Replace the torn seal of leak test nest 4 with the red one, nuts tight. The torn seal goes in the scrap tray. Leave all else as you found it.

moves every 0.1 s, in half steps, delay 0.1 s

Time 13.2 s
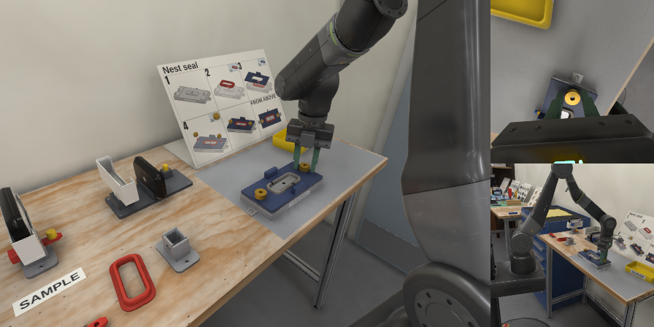C532 R542604408500600500590500455034e550479343

R500500498500618500500
R500498498502618500500
R500498498502616500500
R501498496500614500500
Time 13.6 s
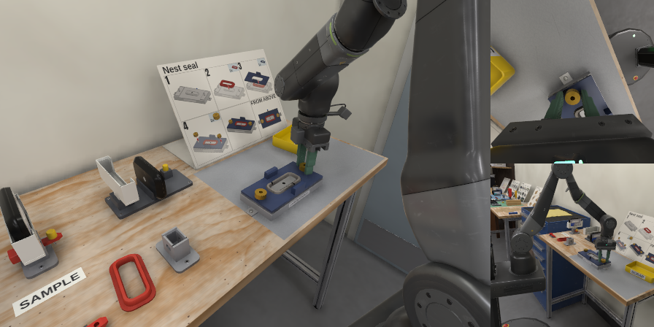C532 R542604408500600500521500402034e550479343

R500498498500602500500
R500498498500580500500
R500500498502546500500
hold
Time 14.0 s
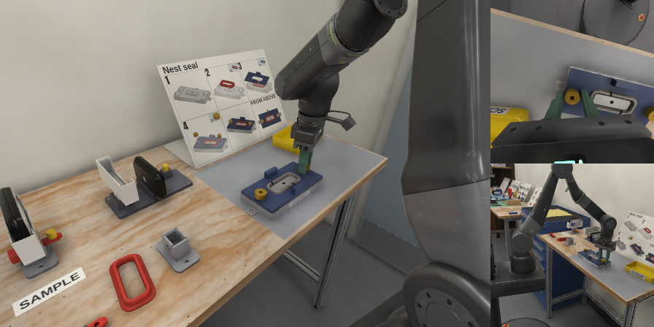C532 R542604408500600500449500414034e550479343

R500498498500502500500
hold
hold
R500498498500500500466
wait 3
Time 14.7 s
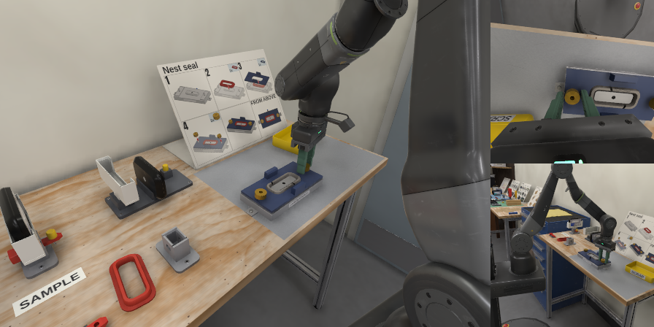C532 R542604408500600500442500418034e550479343

hold
hold
R500500498500494500500
R500500498500466500500
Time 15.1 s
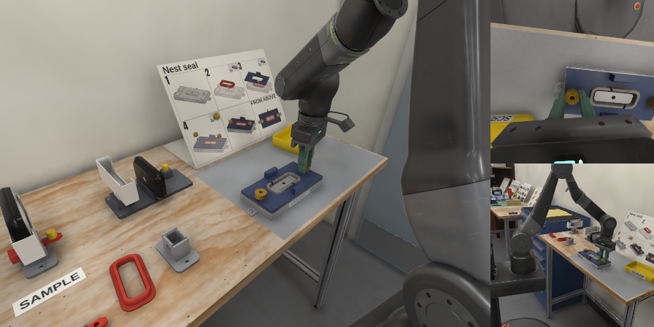C532 R542604408500600500443500418025e550479343

R500500498500434500500
R500500498500408500500
R502500498500392500500
R502500498500384500500
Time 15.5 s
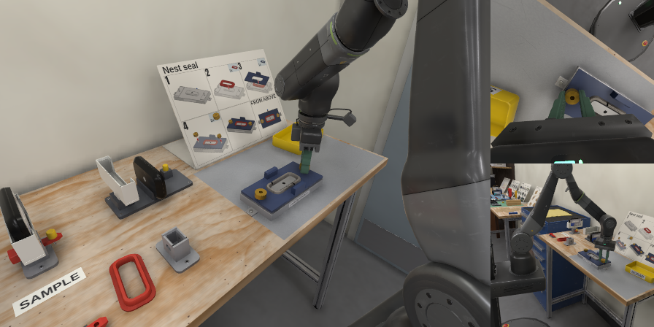C532 R542604408500600500494500400025e550479343

R502500498500382500500
R500500498500382500500
R500500498500382500500
R500500498500382500500
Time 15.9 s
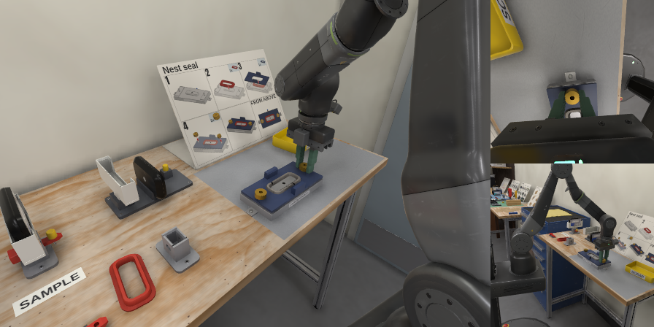C532 R542604407500600500574500433025e550479342

R502500500500384500500
R500500500500384500500
R500500500500382500500
R500500500500382500500
